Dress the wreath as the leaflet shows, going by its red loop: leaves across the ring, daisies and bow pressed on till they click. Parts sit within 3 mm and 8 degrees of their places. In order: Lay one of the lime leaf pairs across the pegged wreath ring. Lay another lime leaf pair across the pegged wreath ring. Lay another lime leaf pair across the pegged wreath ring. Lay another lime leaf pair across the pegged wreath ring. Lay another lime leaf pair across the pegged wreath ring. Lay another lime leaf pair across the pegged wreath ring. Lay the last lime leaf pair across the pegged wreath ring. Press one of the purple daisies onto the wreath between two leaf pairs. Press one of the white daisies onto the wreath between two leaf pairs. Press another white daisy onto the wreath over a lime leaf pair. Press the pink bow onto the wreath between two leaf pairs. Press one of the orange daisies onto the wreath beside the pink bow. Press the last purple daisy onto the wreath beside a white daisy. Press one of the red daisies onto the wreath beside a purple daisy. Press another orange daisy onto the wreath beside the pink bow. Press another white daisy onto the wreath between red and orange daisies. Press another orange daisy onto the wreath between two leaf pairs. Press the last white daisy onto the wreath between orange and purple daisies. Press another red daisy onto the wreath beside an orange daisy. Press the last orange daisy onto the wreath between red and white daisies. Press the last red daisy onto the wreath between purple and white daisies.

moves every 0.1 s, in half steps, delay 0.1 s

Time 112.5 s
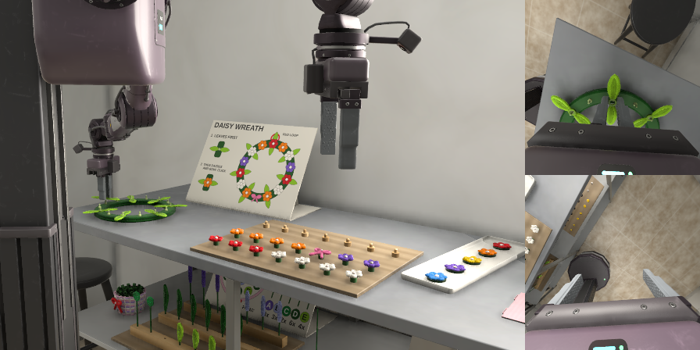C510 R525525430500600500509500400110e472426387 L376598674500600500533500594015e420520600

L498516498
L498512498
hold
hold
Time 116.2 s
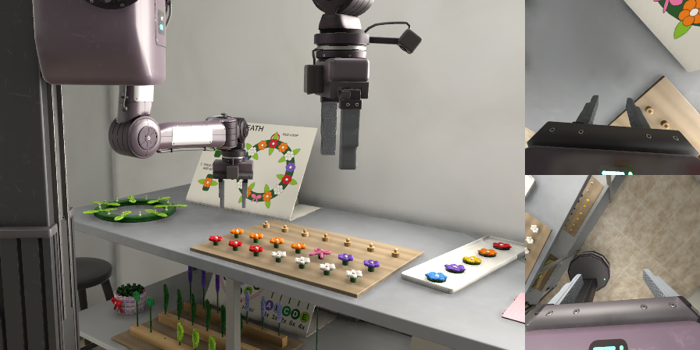C510 R525525429500600500509500400110e471426387 L485591625500600500600500493050e428532556

L580500430500534500500
L578498428500534498500
L578498426498534498500
L576498424498534498500
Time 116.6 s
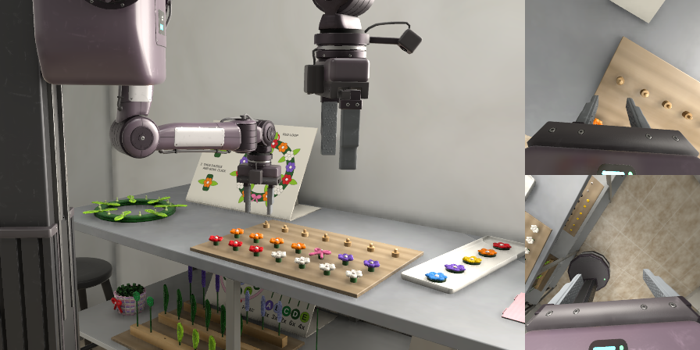C510 R525525429500600500509500400110e471426387 L502591609499600500595500467050e428533559

L574498422500534498500
L572500420500534498500
L569498418498534500500
L565498418498534500500
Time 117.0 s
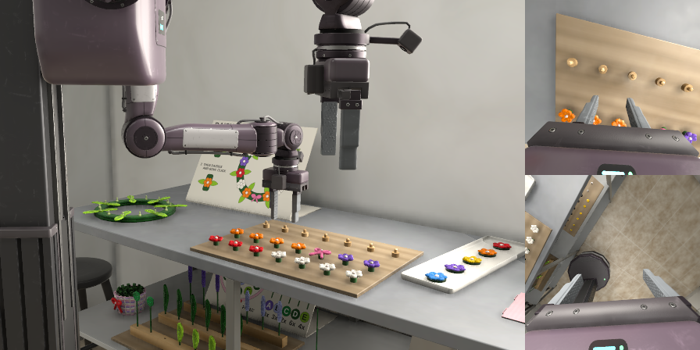C510 R525525429500600500509500400110e471426387 L518591591499600500583500444050e434533561

L565498414500534498500
L565498412500534498500
L561498412498534500500
L559498410498534500500
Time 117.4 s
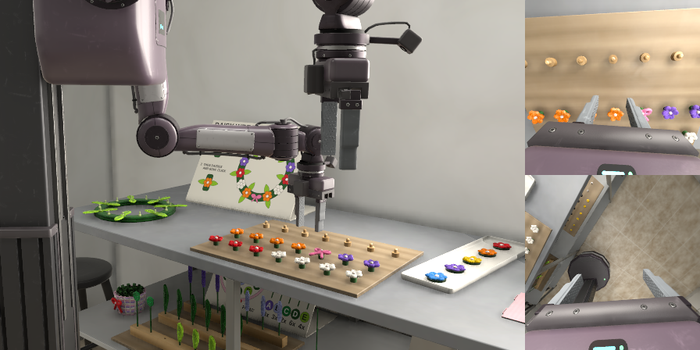C510 R525525429500600500509500400110e471426387 L533591571499600500565501424050e443532562

L557498408498534498500
L553498412500534498500
L542498425500528500500
L532498439498522500500
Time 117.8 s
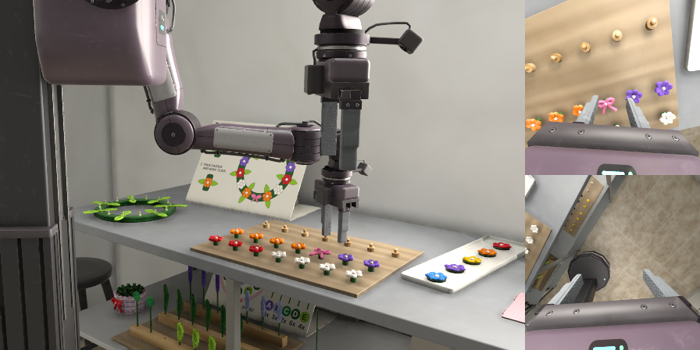C510 R525525429500600500509500400110e471426387 L544591552499600501545501411050e454530558

L521498459498516498500
L511498478
L502498490500504500500
L498500498500502500500
